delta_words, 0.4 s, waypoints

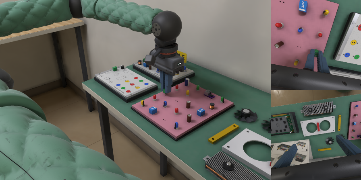R 310 212 420, 0 100 0, -68 0 74, 110. L 80 432 750, 0 100 0, -60 0 80, 10. Base. Camera 459, -3 50 87, 100 5 0

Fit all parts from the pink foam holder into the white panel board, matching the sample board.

R right 0 L left 11 up 34 away 8 cw 9 close 10 B500500500
